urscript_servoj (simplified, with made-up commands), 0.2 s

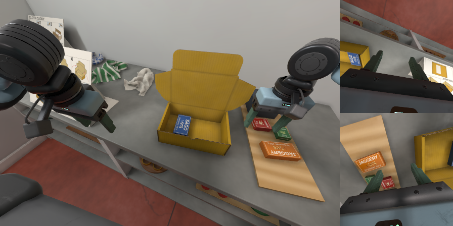R joints 138 37 -100 94 102 -88 54, 551 -185 905, 0 1 -100, -5 100 1, 74. L joints 125 68 -71 137 97 -101 70, 389 277 943, 18 0 -98, -1 100 0, 70. Torso joints 317. Base. Camera 221 22 1220, 68 19 -71, 27 -96 0
right: servoj([2.4018, 0.6373, -1.7450, 1.6406, 1.7797, -1.5276, 0.9343])
right: rq_move(83)
left: servoj([2.1854, 1.1782, -1.2327, 2.3933, 1.6874, -1.7548, 1.2250])
left: rq_move(92)
set_torso([0.317])
set_base([0.000, 0.000, 0.0000])

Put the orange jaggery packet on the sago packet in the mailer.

right: servoj([2.4017, 0.7103, -1.7441, 1.6602, 1.7634, -1.5463, 0.7004])
right: rq_move(76)
left: servoj([2.1855, 1.1784, -1.2329, 2.3923, 1.6873, -1.7555, 1.2239])
